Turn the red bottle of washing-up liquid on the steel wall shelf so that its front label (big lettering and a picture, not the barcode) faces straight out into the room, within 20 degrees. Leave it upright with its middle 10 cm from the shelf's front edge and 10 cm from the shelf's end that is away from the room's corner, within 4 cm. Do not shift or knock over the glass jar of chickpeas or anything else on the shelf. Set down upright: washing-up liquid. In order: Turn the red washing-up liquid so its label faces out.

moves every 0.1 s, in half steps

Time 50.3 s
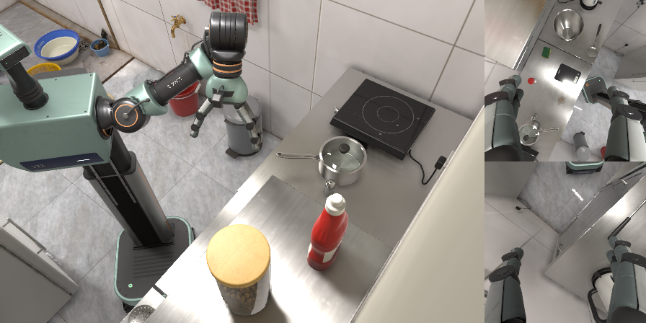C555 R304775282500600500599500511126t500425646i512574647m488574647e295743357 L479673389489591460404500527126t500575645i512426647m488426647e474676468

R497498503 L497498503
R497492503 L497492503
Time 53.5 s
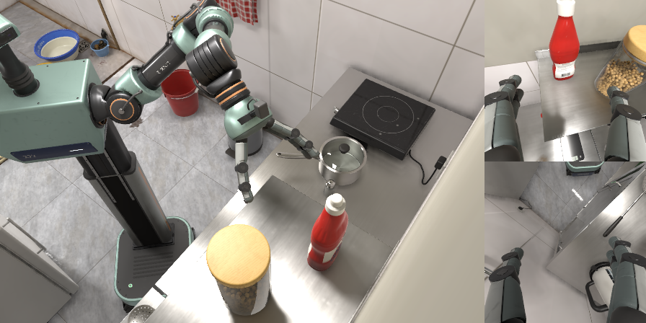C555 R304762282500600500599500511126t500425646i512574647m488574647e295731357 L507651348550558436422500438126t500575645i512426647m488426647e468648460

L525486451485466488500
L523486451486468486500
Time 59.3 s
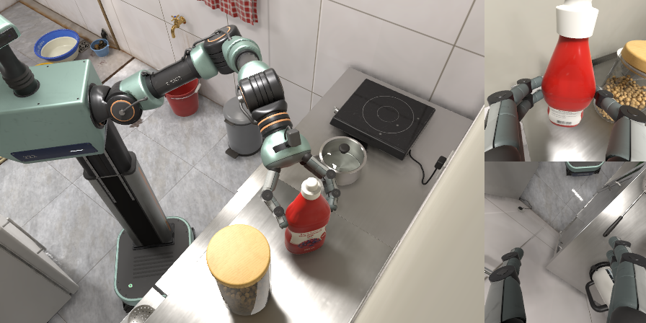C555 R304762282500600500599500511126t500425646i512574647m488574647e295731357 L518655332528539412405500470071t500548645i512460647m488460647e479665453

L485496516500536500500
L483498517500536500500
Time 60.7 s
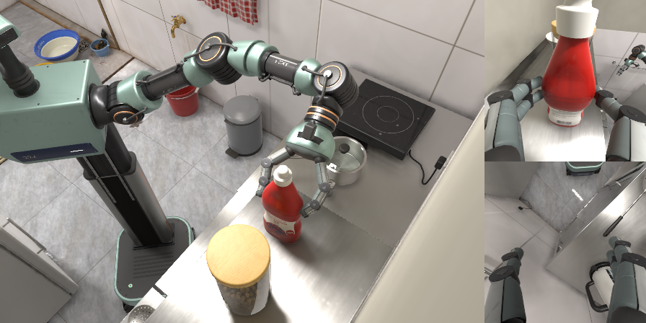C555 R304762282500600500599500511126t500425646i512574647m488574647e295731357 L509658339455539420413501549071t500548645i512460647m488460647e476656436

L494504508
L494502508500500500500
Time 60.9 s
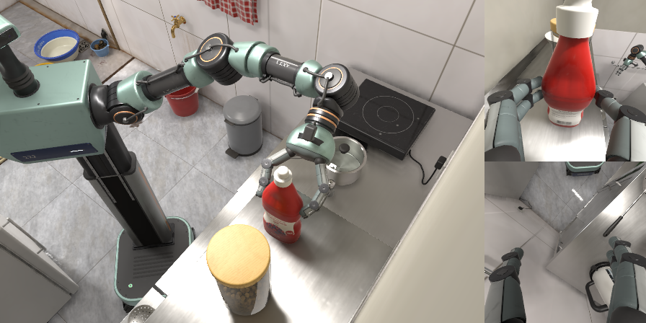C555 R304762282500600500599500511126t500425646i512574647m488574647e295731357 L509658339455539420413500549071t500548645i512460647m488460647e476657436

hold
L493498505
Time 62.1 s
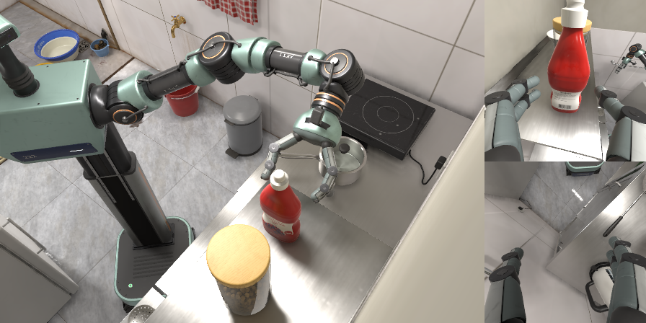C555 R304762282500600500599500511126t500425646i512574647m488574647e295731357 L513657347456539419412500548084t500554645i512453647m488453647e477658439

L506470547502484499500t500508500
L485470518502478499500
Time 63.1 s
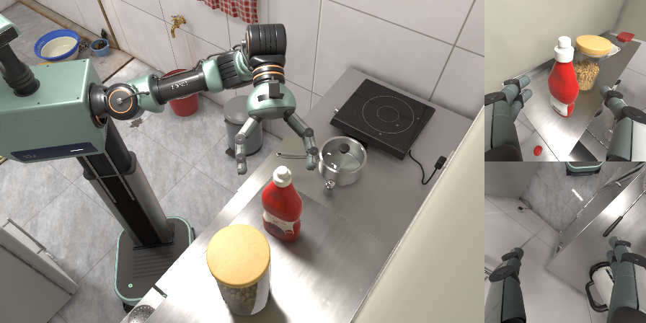C555 R304762282500600500599500511126t500425646i512574647m488574647e295731357 L505646351505541409400500495106t500562645i512439647m488440647e483681453

L468496501502460499500
L469500503502460499500
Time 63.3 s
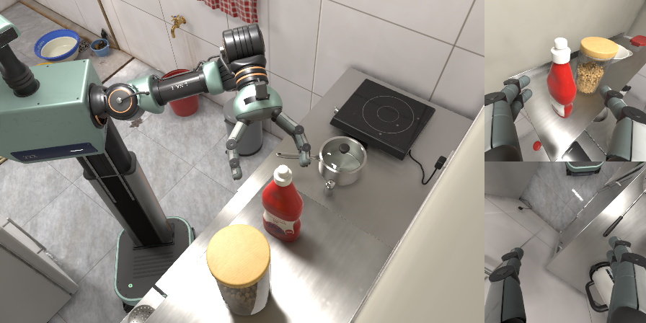C555 R304762282500600500599500511126t500425646i512574647m488574647e295731357 L502646350521542412403501477106t500562645i512439647m488440647e484682453

L470502504501460502500
L471504502501460502500
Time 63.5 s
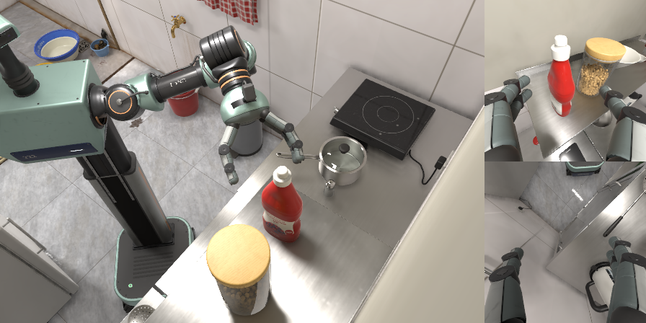C555 R304762282500600500599500511126t500425646i512574647m488574647e295731357 L500646350533542416407500464106t500562645i512439647m488440647e482678457

L470508500501460502500
L470510498500460500500
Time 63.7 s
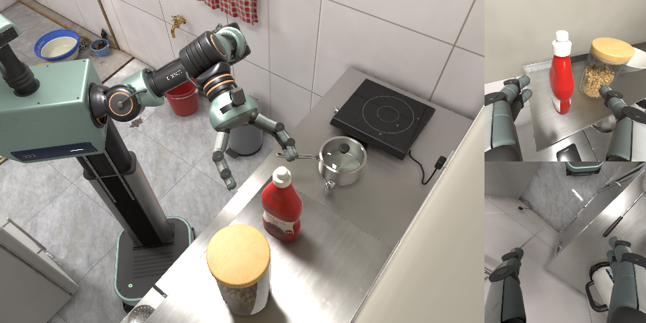C555 R304762282500600500599500511126t500425646i512574647m488574647e295731357 L498647350542543420411500454106t500562645i512439647m488440647e478668462

L471512497500460500500
L473512497501460502500
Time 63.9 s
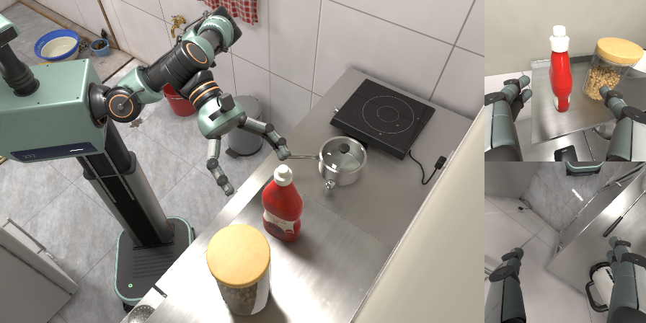C555 R304762282500600500599500511126t500425646i512574647m488574647e295731357 L496648350553543427419501442106t500562645i512439647m488440647e473658464

L476512498501460502500
L478510497501466502500
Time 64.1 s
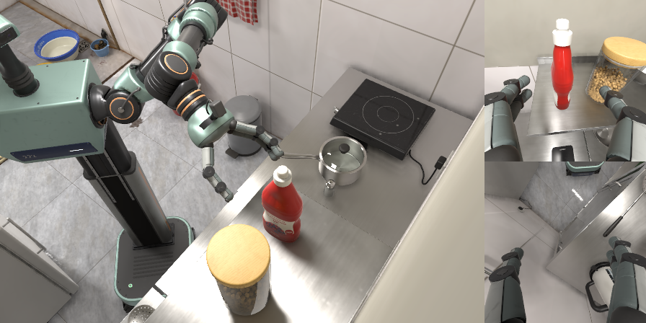C555 R303762282500600500599500511126t500425646i512574647m488574647e295731357 L493650349565543437430501428106t500562645i512439647m488440647e465645464

L483508500501470502500
L487506500501476502500
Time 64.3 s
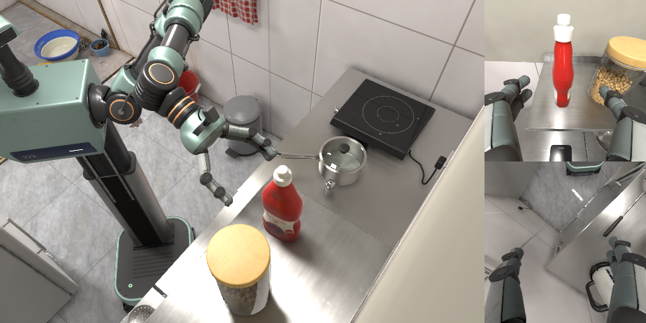C555 R303762282500600500599500511126t500425646i512574647m488574647e295731357 L492651349571544445438501421106t500562645i512439647m488440647e458637461

L490504501500484500500
L495502504500490500500
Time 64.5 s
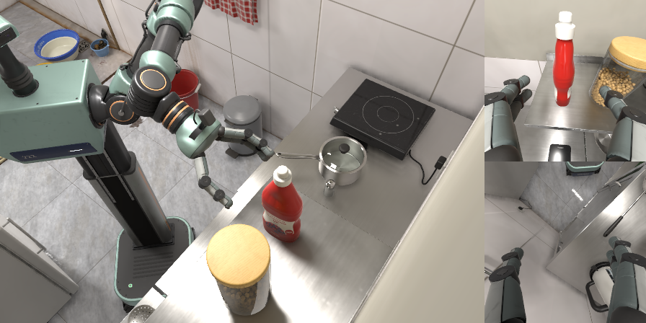C555 R303762282500600500599500511126t500425646i512574647m488574647e295731357 L491651349573544447441501419106t500562645i512439647m488440647e454633459

hold
L499498504
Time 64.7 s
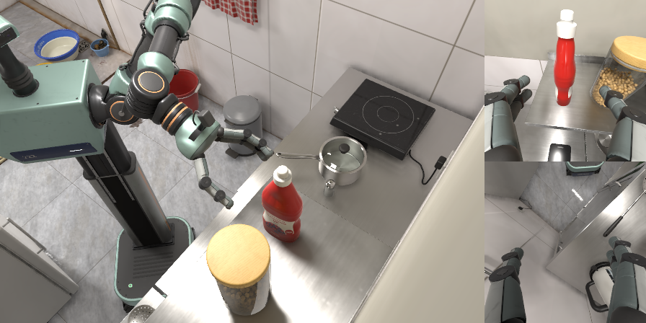C555 R303762282500600500599500511126t500425646i512574647m488574647e295731357 L491652349574544449443501418106t500562645i512439647m488440647e453631459

hold
hold
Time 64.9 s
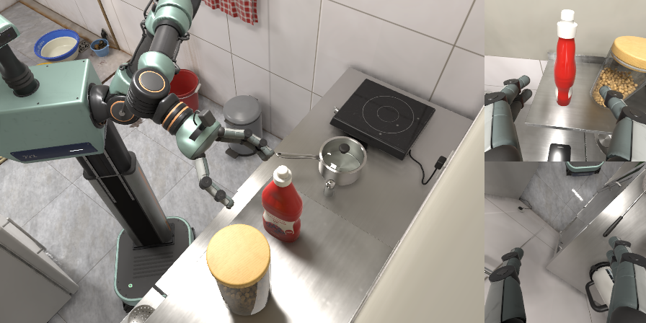C555 R304762282500600500599500511126t500425646i512574647m488574647e295731357 L491652349574544449443501418106t500562645i512439647m488440647e453631459

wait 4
L499498503
hold
hold
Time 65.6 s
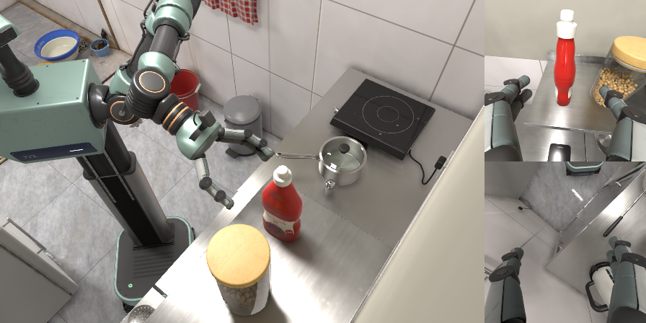C555 R304762282500600500599500511126t500425646i512574647m488574647e295731357 L491652349574544449443501418106t500562645i512439647m488440647e453631458

L497498503
hold
L511504494t500490500i500508500m500508500
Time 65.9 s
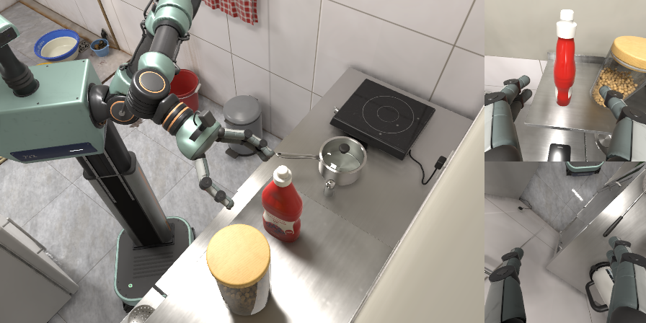C555 R303762282500600500599500511126t500425646i512574647m488574647e295731357 L491652349574544449443501418106t500562645i512439647m488440647e453631458

L537516478t500487500i500512500m500512500
L557524465t500488500i500512500m500512500
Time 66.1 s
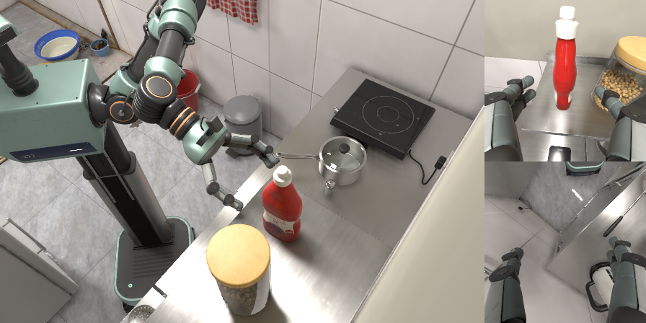C555 R303762282500600500599500511126t500425646i512574647m488574647e295731357 L496654346574544449443500418088t500553646i512447647m488448647e455633456

L564528460498498501500i500512500m500512500
L554524466t500497500i500512500m500512500
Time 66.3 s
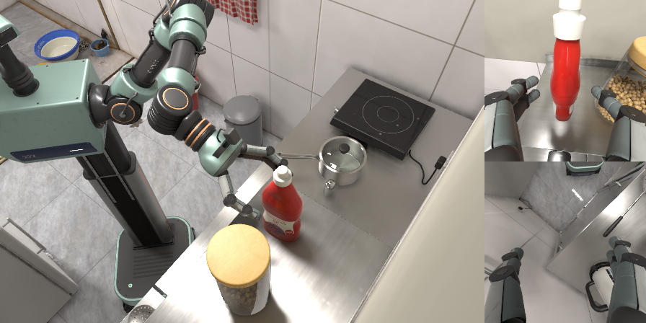C555 R303762282500600500599500511126t500425646i512574647m488574647e295731357 L501656342574544449443500418081t500550646i512452647m488452647e459635452

L531514480t500497500i500512500m500512500
L511504494t500494500i500512500m500512500
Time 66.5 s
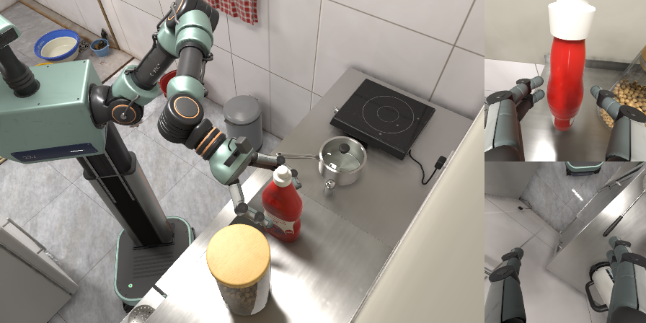C555 R304762282500600500599500511126t500425646i512574647m488574647e295731357 L506659339574544449444500417070t500548646i512461647m488461647e461637449

Lt500492500i500512500m500512500
Lt500491500i500512500m500512500
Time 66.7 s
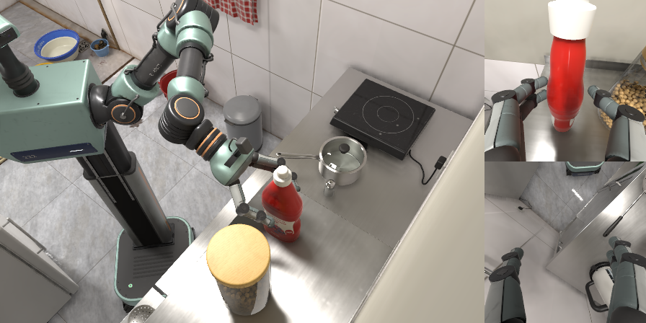C555 R304762282500600500599500511126t500425646i512574647m488574647e295731357 L506659339574544449444500417058t500543646i512467647m488468647e461637449

Lt500489500i500505500m500505500
Lt500488500i500505500m500499500
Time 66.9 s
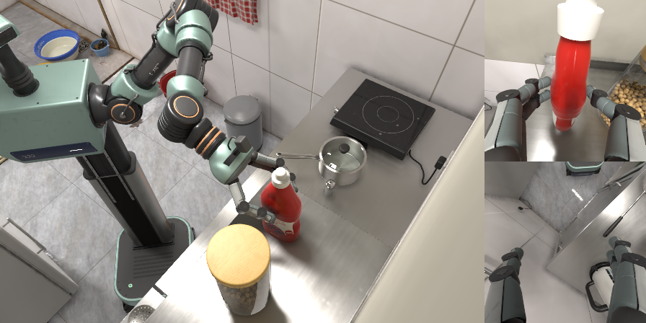C555 R303762282500600500599500511126t500425646i512574647m488574647e295731357 L506659339574544449444500417049t500537646i512471647m488471647e461637449

Lt500488500i500503500
L498498501t500498499i500505499m500506499
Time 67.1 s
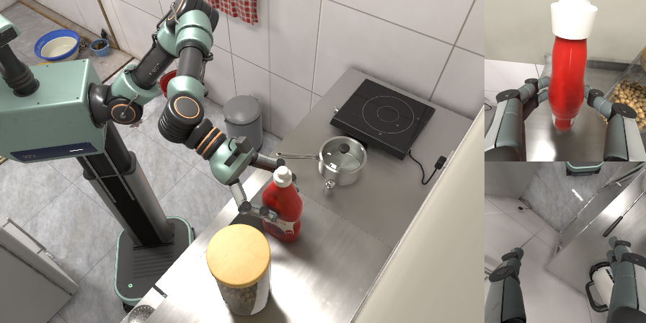C555 R304762282500600500599500511126t500425646i512574647m488574647e295731357 L506659339574544449444500417046t500532646i512470647m488468647e461637449

Lt500493498i500513497m500515497
Lt500486495i500519494m500521494
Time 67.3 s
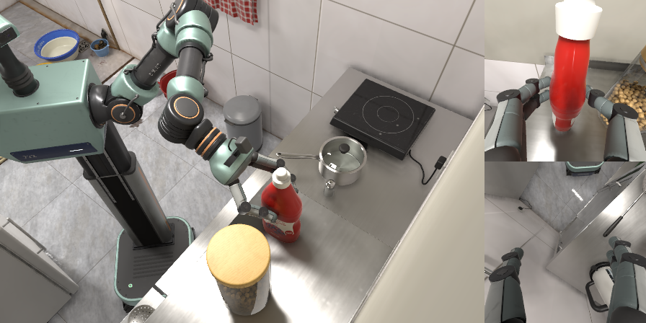C555 R303762282500600500599500511126t500425646i512574647m488574647e295731357 L506659339574544449444500417046t500534646i512472647m488471647e461637449

Lt500483495i500516495m500517495
L497494503t500479495i500516496m500516496
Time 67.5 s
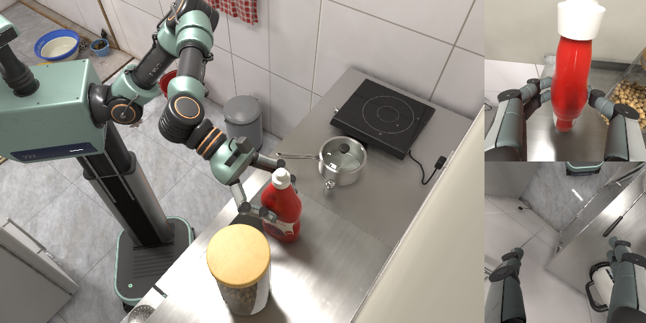C555 R304762282500600500599500511126t500425646i512574647m488574647e295731357 L506659339574544449444500417044t500535645i512474646m488474646e461637449

L494488502i500515496
L494482502t500479495
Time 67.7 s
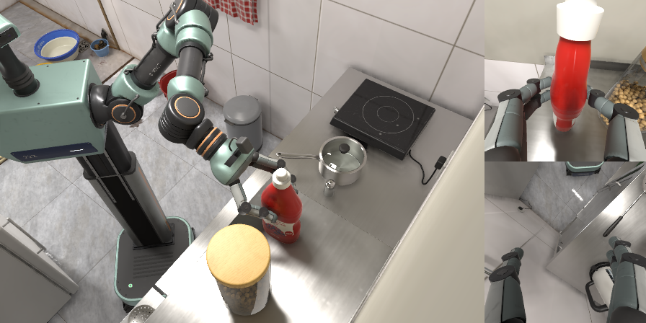C555 R304762282500600500599500511126t500425646i512574647m488574647e295731357 L506659339574544449444500417044t500534645i512474646m488473646e461637449

L495476504499500498500t500480495
L494478506
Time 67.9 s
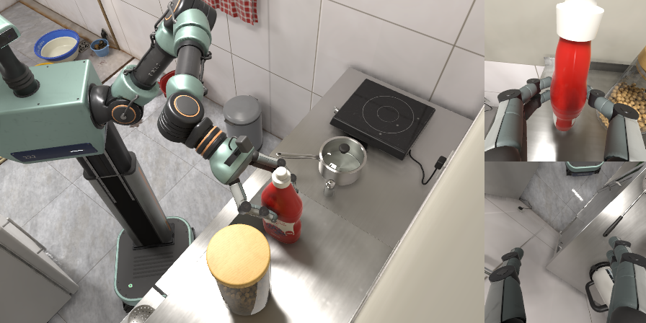C555 R304762282500600500599500511126t500425646i512574647m488574647e295731357 L506657338574544449443500418044t500534645i512474646m488473646e460636449

L494482508
hold
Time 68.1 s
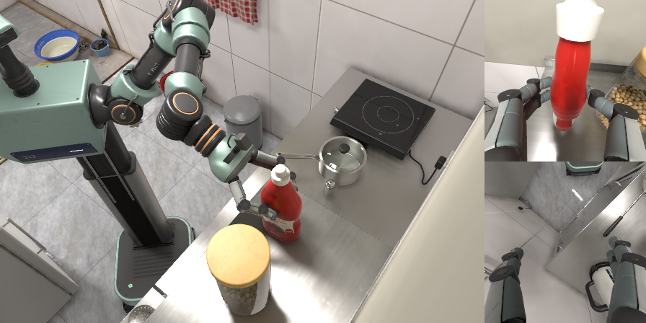C555 R304762282500600500599500511126t500425646i512574647m488574647e295731357 L506656339574544449444500417044t500534645i512474646m488473647e459635449

hold
hold
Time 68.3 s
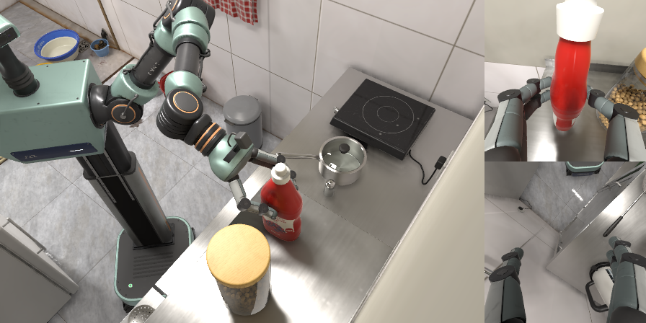C555 R304762282500600500599500511126t500425646i512574647m488574647e295731357 L506655339574544449444500417044t500534645i512474646m488473647e459635449

L495494504500508500500
L496494506500514500500
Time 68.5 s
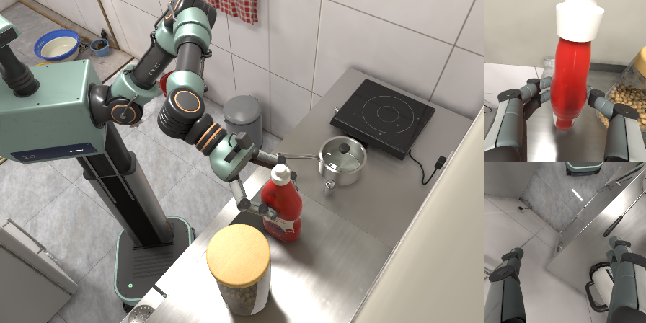C555 R304762282500600500599500511126t500425646i512574647m488574647e295731357 L506655339572544447441500419044t500534645i512474646m488473647e460636449

L496494508498522501500
L499492509497528499500
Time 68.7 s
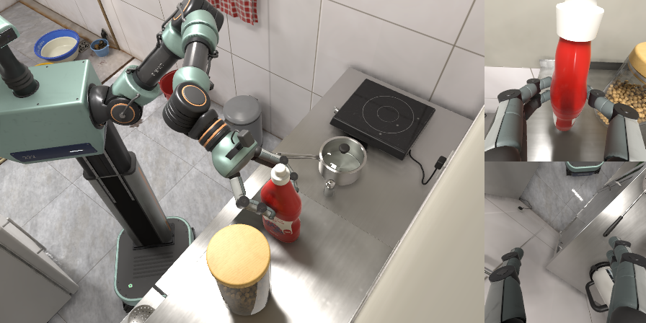C555 R304762282500600500599500511126t500425646i512574647m488574647e295731357 L506655339568544441434500425044t500534645i512474646m488473647e464640452

L500492511499532498500
L501494508500534500500
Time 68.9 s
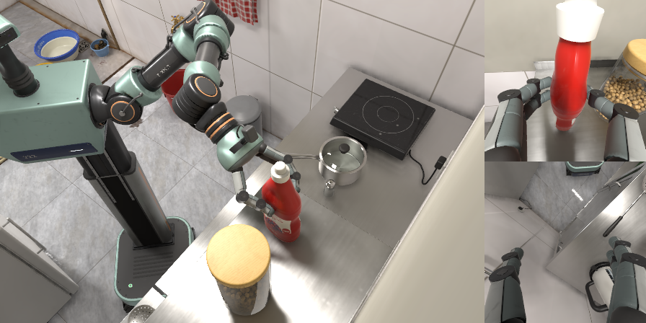C555 R304762282500600500599500511126t500425646i512574647m488574647e295731357 L507655339560544433426500433044t500534645i512474646m488473647e469647455

L498494505500536500500
L498494505500538500500
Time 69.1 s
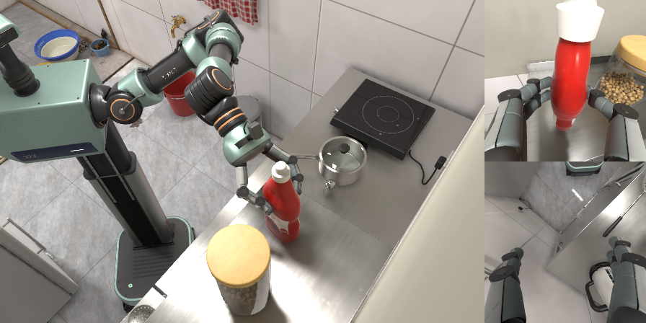C555 R304762282500600500599500511126t500425646i512574647m488574647e295731357 L507655339551544426418500443044t500534645i512474646m488473647e474656457

L498494505499536498500
L498494505499536498500
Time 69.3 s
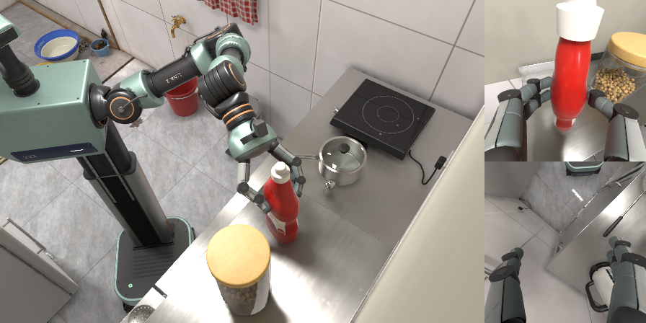C555 R304762282500600500599500511126t500425646i512574647m488574647e295731357 L507655339541544420411500454044t500534645i512474646m488473647e478665457

L498494507499536498500
L498494507500538500500
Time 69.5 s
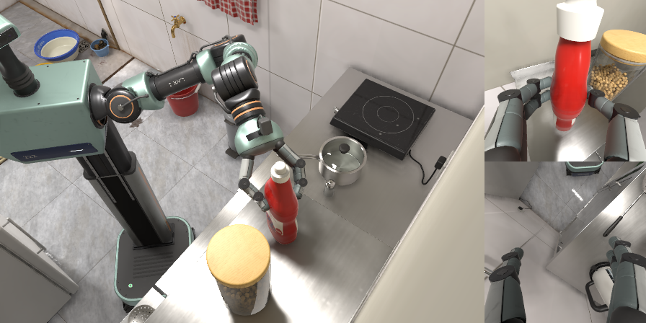C555 R304762282500600500599500511126t500425646i512574647m488574647e295731357 L507655339530544415406500467044t500534645i512474646m488473647e481672455

L498496507500538500500
L498496507500536500500
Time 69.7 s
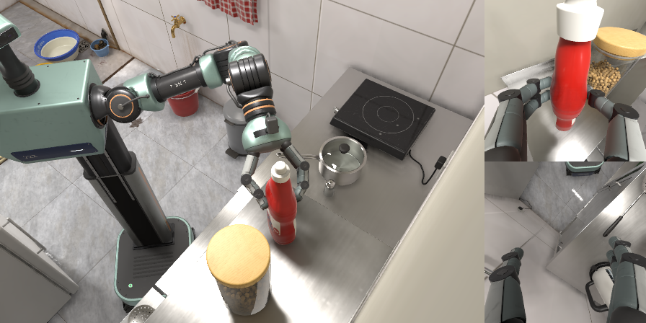C555 R304762282500600500599500511126t500425646i512574647m488574647e295731357 L507655339518544412402500479044t500534645i512474646m488473647e482675454

L496496508499536498500
L496496508499536498500
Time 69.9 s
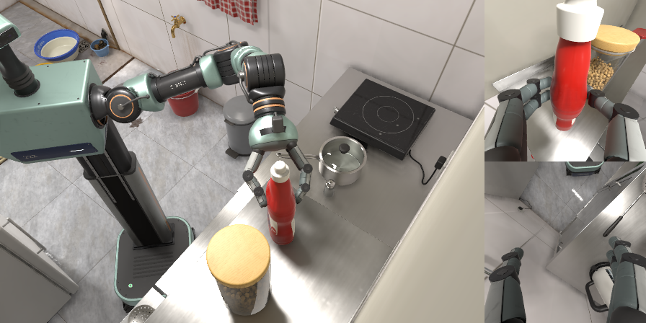C555 R304762282500600500599500511126t500425646i512574647m488574647e295731357 L507655339507544410400500492044t500534645i512474646m488473647e482676454

L498498507500538500500
L500498506500536500500
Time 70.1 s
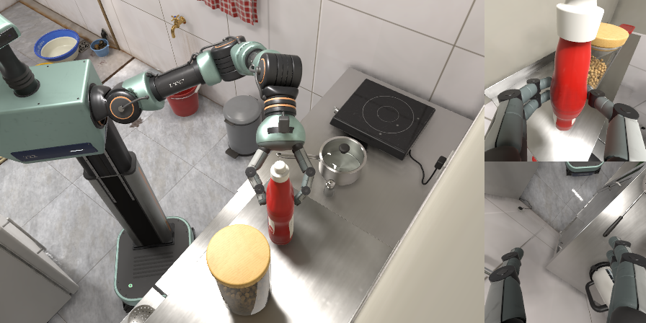C555 R304762282500600500599500511126t500425646i512574647m488574647e295731357 L508655339495544410400500505044t500534645i512474646m488473647e481672454

L498498507500536500500
L498498505500536500500
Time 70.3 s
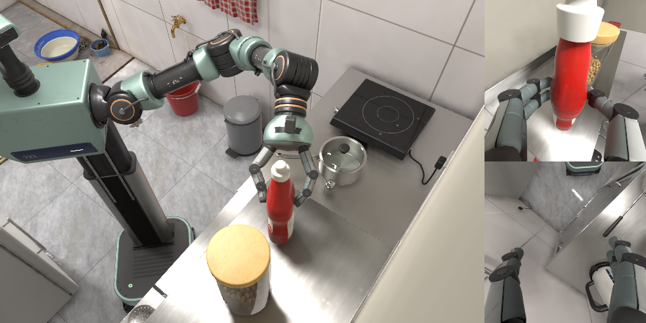C555 R304762282500600500599500511126t500425646i512574647m488574647e295731357 L508656339484544412402500518044t500534645i512474646m488473647e480666453

L498498505500538500500
L498498505497536499500
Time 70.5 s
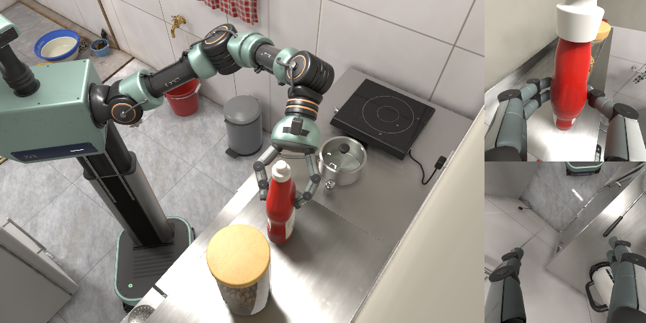C555 R304762282500600500599500511126t500425646i512574647m488574647e295731357 L508656339475545414404499527044t500534645i512474646m488473647e478660449

L497498503498536501500
L499498503498534501500
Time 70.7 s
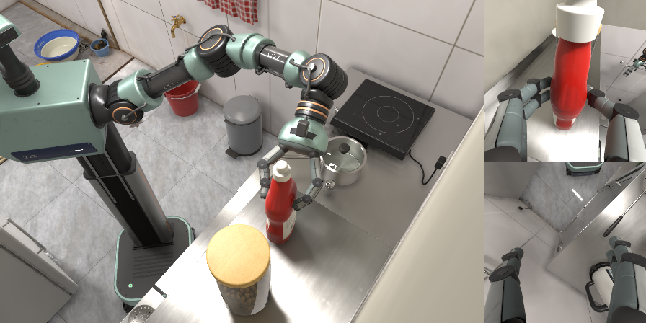C555 R304762282500600500599500511126t500425646i512574647m488574647e295731357 L508657339462544419409499542044t500534645i512474646m488473647e476656443

L497496503497530499500
L495498504497524499500
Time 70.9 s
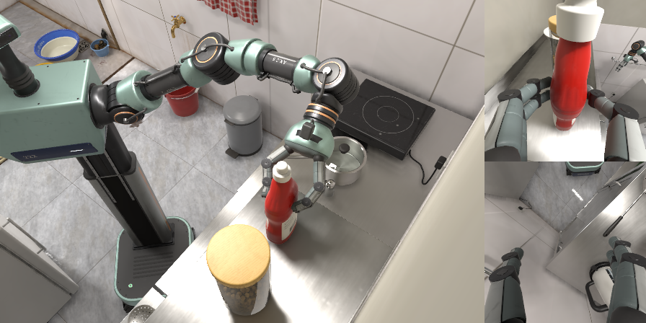C555 R304762282500600500599500511126t500425646i512574647m488574647e295731357 L509657339456544422413500549044t500534645i512474646m488473647e474654434

L493502505498514501500
L494504506
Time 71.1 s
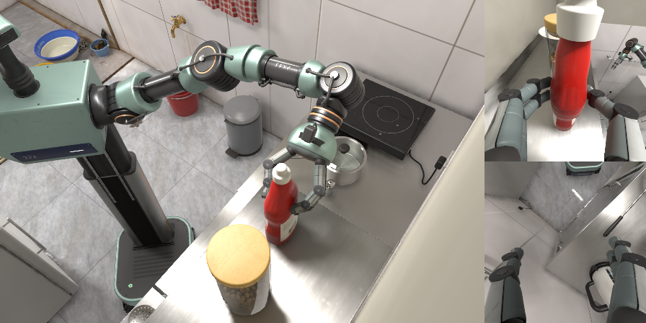C555 R304763282500600500599500511126t500425646i512574647m488574647e295731357 L508658339451544425416500555044t500534645i512474646m488473647e474654428

L494502508
L494500508500500500500
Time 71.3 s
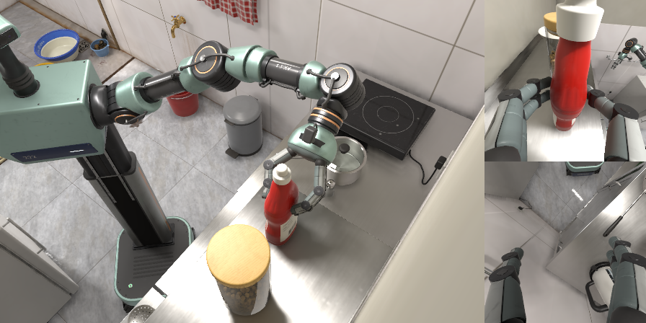C555 R304762282500600500599500511126t500425646i512574647m488574647e295731357 L508659339451544425416500555044t500534645i512474646m488473647e474655428

hold
hold
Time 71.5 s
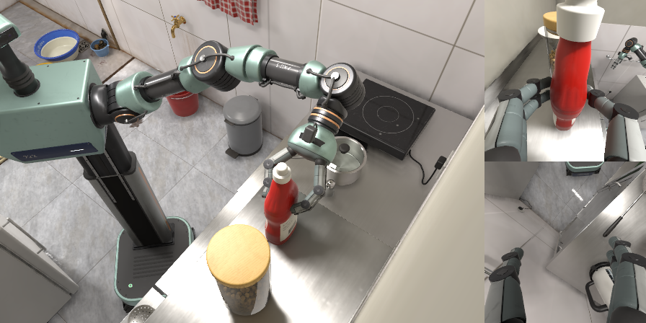C555 R304762282500600500599500511126t500425646i512574647m488574647e295731357 L508659340450544425417500555044t500534645i512474646m488473647e474655428

hold
hold
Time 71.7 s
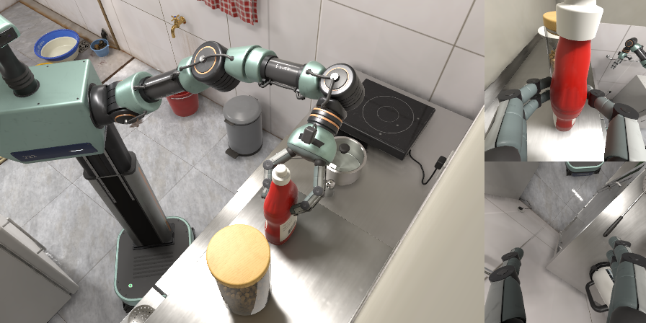C555 R304762282500600500599500511126t500425646i512574647m488574647e295731357 L508659339450544425417500555044t500534645i512474646m488473647e474655428

L496496508t500484497i500513497m500513497
L497498510t500494499i500505499m500505499
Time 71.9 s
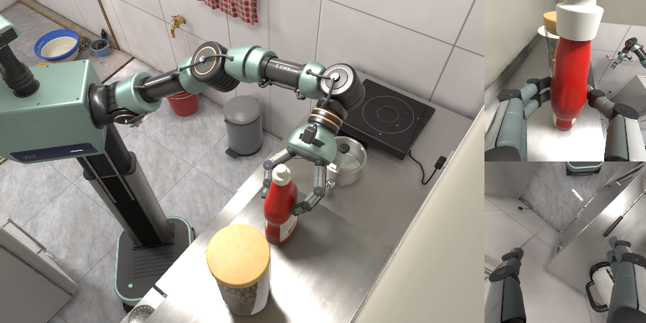C555 R304762282500600500599500511126t500425646i512574647m488574647e295731357 L508659339450544425417500555044t500535645i512474647m488473647e474655428

L498498513t500501500i500499500m500499500
L500498517t500502500i500498500m500498500
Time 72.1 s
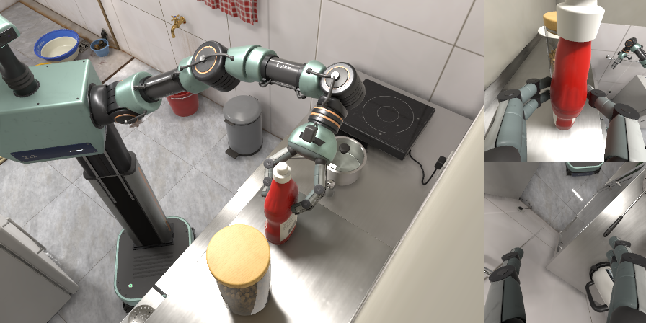C555 R304762282500600500599500511126t500425646i512574647m488574647e295731357 L509659340450544425417500555046t500535645i512473647m488472647e474655428

L506498528t500503500i500497500m500497500
L515496541t500504500i500496500m500496500
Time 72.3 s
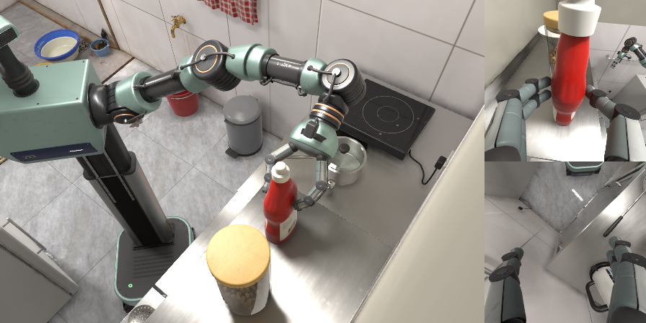C555 R303762282500600500599500511126t500425646i512574647m488574647e295731357 L510659343451544425416500555050t500537645i512471647m488470647e475656429

L522492567500498500500t500511500i500485500m500486500
L523490587501496497500t500514500i500480500m500482500
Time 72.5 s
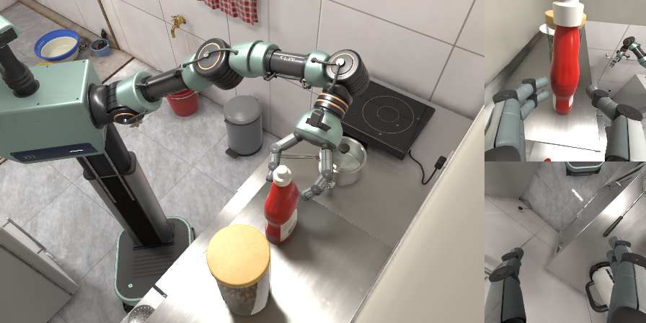C555 R304763282500600500599500511126t500425646i512574647m488574647e295731357 L513658350451544424416500554063t500543646i512464647m488464647e476657432

L514492582505490496500t500509500i500484500
L503492563507484495500t500503500
